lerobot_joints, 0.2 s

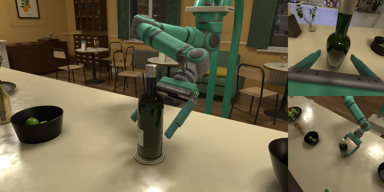R joints 31 101 -104 102 40 -75 -82, 838 92 105, 80 -19 -57, -22 -97 1, 128. Camera 1322 373 390, -80 -50 -33, -54 84 1
{"j1.pos": 31.4, "j2.pos": 100.5, "j3.pos": -103.8, "j4.pos": 102.4, "j5.pos": 40.4, "j6.pos": -74.7, "j7.pos": -81.9, "grip.pos": 100}

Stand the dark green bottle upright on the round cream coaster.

{"j1.pos": 32.6, "j2.pos": 102.9, "j3.pos": -101.4, "j4.pos": 108.0, "j5.pos": 42.6, "j6.pos": -78.7, "j7.pos": -80.4, "grip.pos": 100}
